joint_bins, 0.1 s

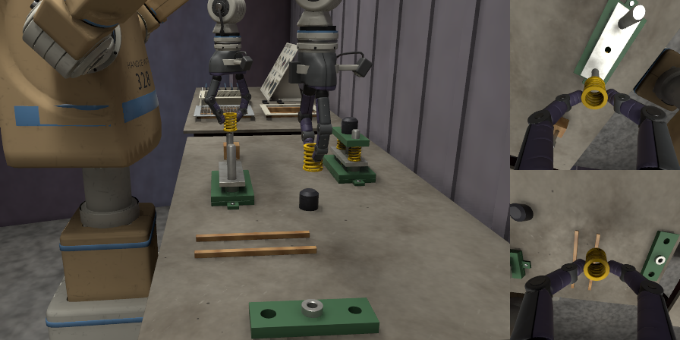R joints 135 36 -125 106 -74 31 -121, 384 -304 175, 0 0 -100, 8 -100 0, 25, tips 0 -19 145, 0 22 146. L joints 129 3 -101 116 -64 29 -123, 275 58 160, 0 0 -100, -87 -49 0, 25, tips 0 21 146, 0 -21 146. Torso joints 483. Base. Camera 214 -995 360, 11 95 -30, 99 -11 0

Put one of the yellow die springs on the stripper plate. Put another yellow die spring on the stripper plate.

128 128 128 128 128 128 128 20 128 128 128 128 128 128 127 128 127 128 128 127 128 20 128 128 128 128 128 128 128 128 128 128
